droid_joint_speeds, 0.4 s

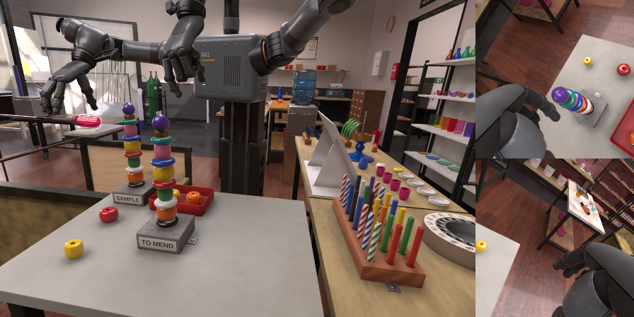R joints 49 87 -43 111 -109 63 -138, 552 -250 308, 0 0 -100, 100 0 0, 96, tips 17 -13 122, 29 106 123, 6 107 125, -18 107 121. L joints 104 70 -88 99 -80 82 -137, 503 128 388, -40 11 -91, -91 6 40, 43, tips 16 -6 123, 27 -86 125, 6 -44 75, -13 -40 66. Torso joints 790. Camera 1005 491 401, -86 -40 -31, -43 90 3

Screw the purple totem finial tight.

done
